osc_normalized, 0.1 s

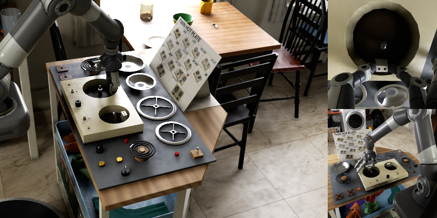R 569 142 941, 4 5 -100, 5 100 5, 27, tips 0 -27 176, 30 116 164, 0 23 178, -30 116 164. Base. Camera -41 -1405 2050, 40 70 -59, 89 -45 8

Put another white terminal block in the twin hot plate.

[0.000, 0.000, 0.000, 0.000, 0.000, 0.000, 0.84, 0.000, 0.000, 0.000, 0.000, 0.000, 0.000, 0.000, 0.000, 0.000, 0.000, 0.000, 0.000, 0.000, 0.000, 0.000]
